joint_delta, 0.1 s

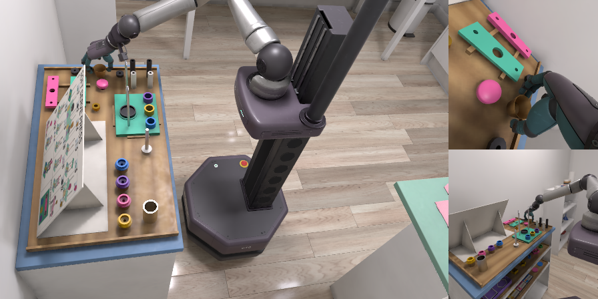R joints 69 80 67 86 -102 35 25, 615 -268 45, 0 -14 -99, 100 0 0, 50, tips 15 14 124, 24 79 125, 6 79 125, -10 41 66, -21 39 59. Torso joints 727. Base. Camera 546 880 1116, -25 -55 -79, -97 19 17

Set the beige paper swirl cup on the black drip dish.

R500500500500500500500492t500504500i500495500m500495500r500500500l500500500 B500500500
